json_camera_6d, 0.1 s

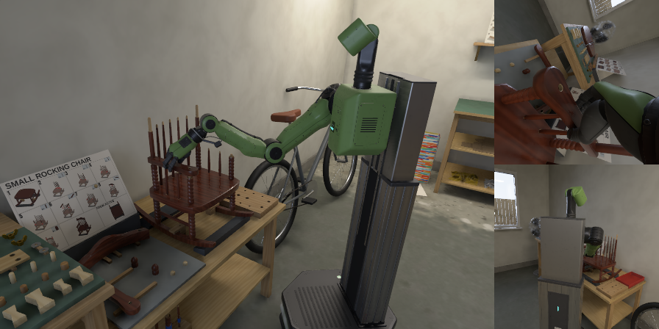R -289 6 1319, -49 64 60, -56 29 -78, 29, tips 14 23 125, 25 66 126, 6 67 125, -11 44 56. Base. Camera 838, 3 -92 -39
{"arm": {"position": [-0.289, 0.006, 1.319], "rotation": [0.668, 0.714, -0.210, -0.558, 0.294, -0.776], "gripper": 0.029, "thumb": [0.014, 0.023, 0.125], "index": [0.025, 0.066, 0.126], "middle": [0.006, 0.067, 0.125], "ring": [-0.011, 0.044, 0.056]}, "base": [0.000, 0.000, 0.000]}

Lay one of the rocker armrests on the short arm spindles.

{"arm": {"position": [-0.289, 0.020, 1.325], "rotation": [0.667, 0.715, -0.210, -0.559, 0.294, -0.775], "gripper": 0.014, "thumb": [0.017, 0.052, 0.116], "index": [0.022, 0.049, 0.120], "middle": [0.005, 0.056, 0.121], "ring": [-0.011, 0.044, 0.056]}, "base": [0.000, 0.000, 0.000]}
